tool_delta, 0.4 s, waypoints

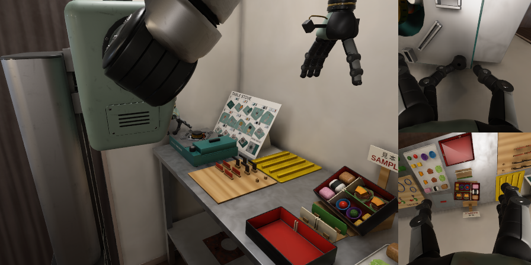R 334 98 672, 0 100 0, -34 0 94, 126, tips 0 -75 145, 23 74 147, 0 74 147, -23 74 147. L -163 491 1369, -1 98 18, -89 7 -45, 33, tips 0 26 145, 23 -103 129, 0 -25 147, -23 -101 131. Base. Camera 1432, -1 34 94, 100 3 0

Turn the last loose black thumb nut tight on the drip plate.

R499498500500500500500i500500500m500500500r500500500 L530481496500501501498t500499500i500501501m500501499r500498498 B500500500
